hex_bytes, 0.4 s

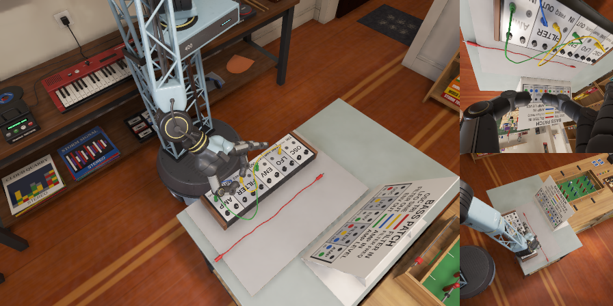R -11 746 421, 57 81 -16, 51 -20 84, 18, tips 0 -22 158, 30 125 156, 0 19 160, -30 125 157. Base. Camera 1787, -5 82 57, 100 6 0

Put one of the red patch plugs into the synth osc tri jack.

7716CE7FC9977C9B1FE24800800800800800800800800800800800800800800800
